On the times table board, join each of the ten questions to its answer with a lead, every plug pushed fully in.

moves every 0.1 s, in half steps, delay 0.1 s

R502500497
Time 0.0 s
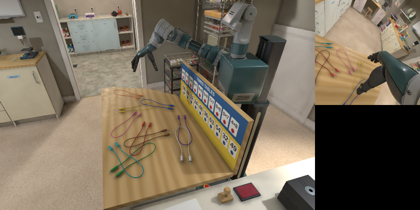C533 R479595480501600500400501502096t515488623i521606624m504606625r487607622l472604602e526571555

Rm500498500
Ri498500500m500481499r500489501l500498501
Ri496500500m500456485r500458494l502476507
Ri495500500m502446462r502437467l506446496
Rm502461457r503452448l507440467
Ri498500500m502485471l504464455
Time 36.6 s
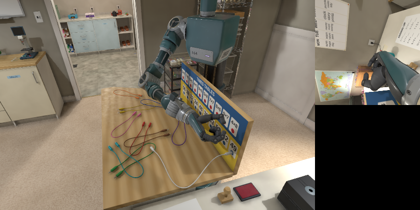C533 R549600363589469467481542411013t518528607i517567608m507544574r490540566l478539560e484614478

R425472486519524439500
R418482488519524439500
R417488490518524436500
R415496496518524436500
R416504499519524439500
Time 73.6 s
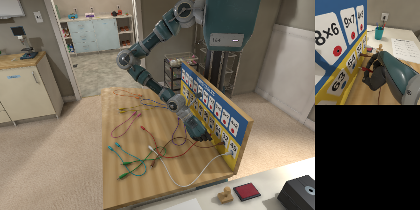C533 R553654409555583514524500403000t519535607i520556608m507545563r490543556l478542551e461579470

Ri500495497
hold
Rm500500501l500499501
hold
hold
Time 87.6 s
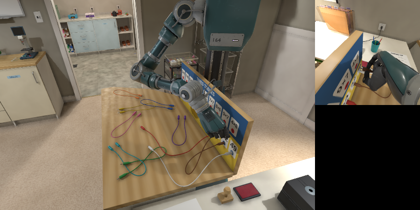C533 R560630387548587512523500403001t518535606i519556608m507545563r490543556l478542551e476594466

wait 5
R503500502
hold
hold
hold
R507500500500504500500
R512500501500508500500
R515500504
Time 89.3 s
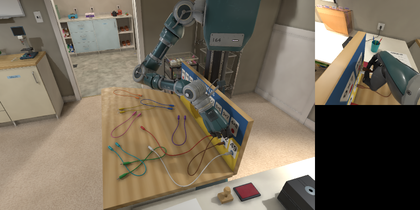C533 R563630387548587510520500402001t518535606i519556608m507545563r490543556l478542551e480597467

Rm500500501
Rt502506498i501495497
Rt502507497i501494496m499500500
Rt502508497i501493496m500500499r499501499
Rt502508496i502492496
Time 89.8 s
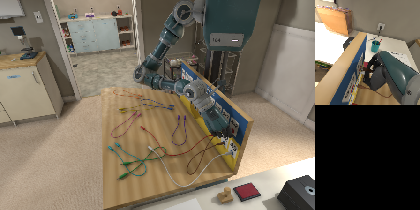C533 R564630388548587510520500402000t517535606i519556608m506545563r490543556l478542551e480597467

Rt502509495i502491495
R506500502
R510500503500502500500t502514493i502487492m500500501r500500501
R518500506500506500500t504521488i504481487
R526500509500510500500t504521487i504480486
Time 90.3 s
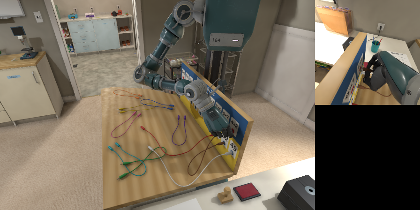C533 R564630388548587509518500402000t517535606i519556608m507545563r490543556l478542551e481598467

R528500509499512502500t504521487r500500499
R533498510498512499500m500500499
R533498510498510499500
R528498509500508500500
R527498511
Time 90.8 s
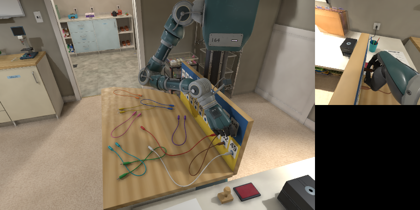C533 R567630389548587504509499400000t514536605i519557608m507545563r490543556l478542551e487602471

R522500507
R509500502501494498500e480488490
R500498500500490500500e468482486
R500498500e479488491
hold
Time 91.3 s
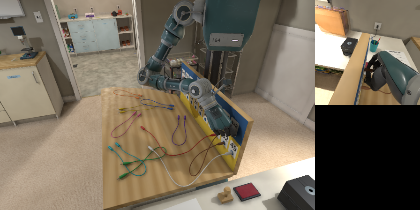C533 R567630388548587506511500401000t514536606i519556608m507545563r490543556l478542551e485601469

hold
R502500501 B500500500
Rt506521486
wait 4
R502500501
hold
Rt504516490i503485490
Rt501506497i501494497
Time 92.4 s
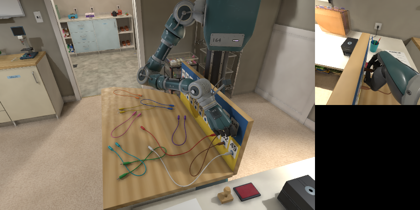C533 R567630388548587506512500401000t515536606i519556608m507545563r490543556l478542551e484600469

Rt500499500i500501500
Rt500499500
Rt500498500i500502500
Rt500497501i500502500
Rt500494500i499506500m500500502r500499501l500499501
Rt502493500i499509500m500499506r500500503l501498504
Rt502496500i499506500m500498507r500499504l500499503
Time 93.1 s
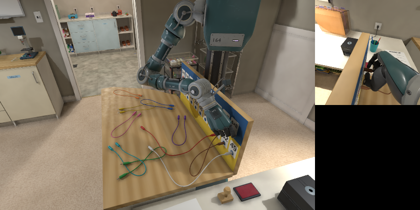C533 R567630388548587506512500401009t514530606i518562608m507545564r490542557l478541551e484600469

Rt502499500m500499507r500497505l501499506
R502496501m499500505r500497504l501499504
R490486497m499501504r500498504l501499504
R472474497500498500500t501500500r500500502
R451470505500492500500m500500501r500500502
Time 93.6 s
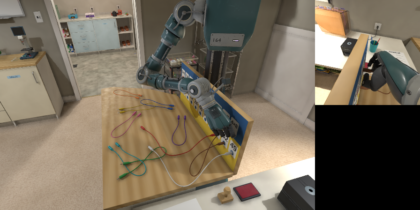C533 R565629388548587506512500401013t517528606i518567608m506544574r490539564l479539558e483600469

R439476524500484500500i500499500l500500501
R442504556500472500500r500501502
R453532585500460500500r500501501
R461550601500456500500
R464552601500456500500
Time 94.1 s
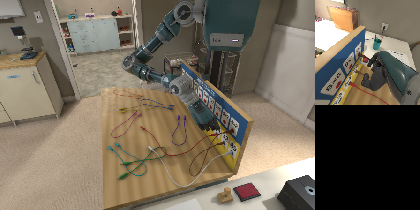C533 R551629401545588517534500406012t517527606i518566608m506543574r490540566l479539560e466585474

R464552601500456500500
R462552599500454500500
R462550599500454500500
R464550601500454500500
R464548603500454500500
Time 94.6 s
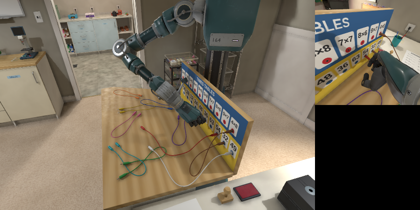C533 R540642427535588532568500427012t517527606i518566608m506543574r490540566l479539560e455569482

R464548603500452500500
R463548605500452500500
R464546603500452500500
R464546603499454502500
R465548599499456502500
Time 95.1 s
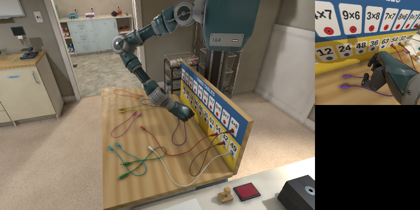C533 R529655454519588544592500461012t517527606i518566608m506543574r490540566l479539560e454565487

R470546583500462500500
R477540563500472500500
R486532542500482500500
R492524527500490500500
R498512513500494500500
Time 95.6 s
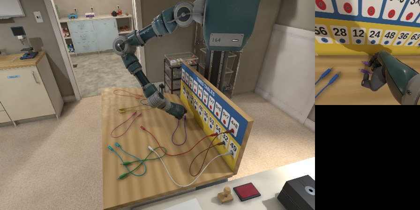C533 R522665472507588547599499486012t517527606i518566608m506543574r490540566l479539560e455566489

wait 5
R501500498
hold
hold
hold
R506506499499502502500
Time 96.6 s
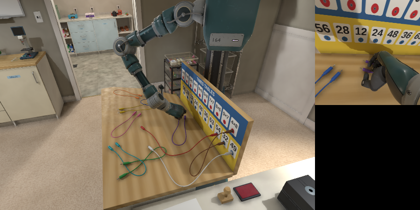C533 R521666473507588547599499487012t517527606i518566608m506543574r490540566l479539560e455567489

R511516498500504503500
R513524500
R510526500500502500500
R504524501
R503522500
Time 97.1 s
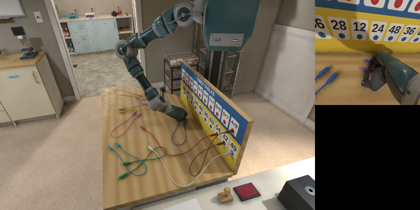C533 R523671473507588547599500485012t517527606i518566608m506543574r490540566l479539560e457570489

R501518498
R503514500
R500508500t500505500i500495500
hold
Ri500495500
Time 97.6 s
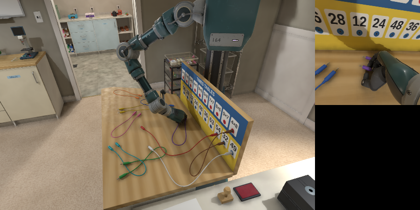C533 R523674473507588547599500485009t518530606i518564608m506543574r490540566l479539560e459573489

R502504501i501495500
R502506501t500502500i501495500
Ri500495500
Rt499503501i500496501
Rt499500500i500499500
